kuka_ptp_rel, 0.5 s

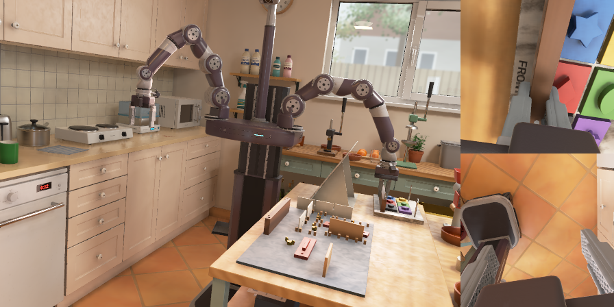R joints 43 18 14 110 0 38 -43, 323 -431 263, 0 0 -100, 0 -100 0, 94. L joints 100 48 32 72 0 28 82, -16 624 64, 0 1 -100, -5 100 1, 17. Torso joints 866. Base. Camera 1843 592 486, -92 -35 -18, -37 92 10

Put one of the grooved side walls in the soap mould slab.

R: PTP_REL {A1 0.09, A2 -0.04, A3 0.01, A4 0.04, A5 0.04, A6 -0.02, A7 -0.12}
L: PTP_REL {A1 0.44, A2 -2.01, A3 1.57, A4 2.51, A5 0.11, A6 -2.25, A7 -1.23}
L: GRIP(0.2)
